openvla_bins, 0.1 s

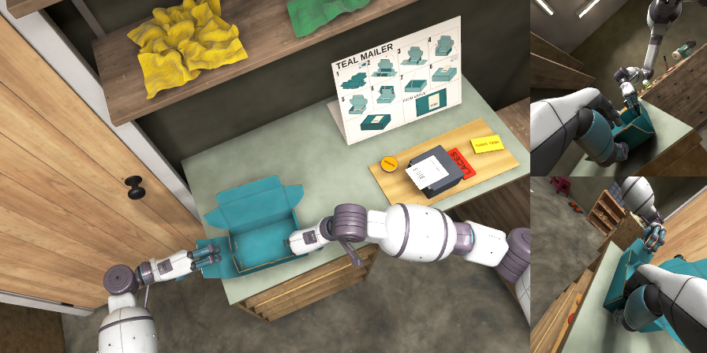R 124 208 1191, 9 19 98, -97 23 4, 4, tips 21 52 152, 29 74 154, 6 77 154. L -165 252 1160, 68 0 74, -63 51 58, 38, tips 22 -32 152, 29 -87 154, 6 -92 153. Base. Camera 1200, -15 -42 -90

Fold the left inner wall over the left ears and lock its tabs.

128 128 128 128 128 128 0 128 128 128 128 128 128 128 128 128 139 121 121 130 132 127 110 127 129 128 128 128 128 128 128 128 128 128 128
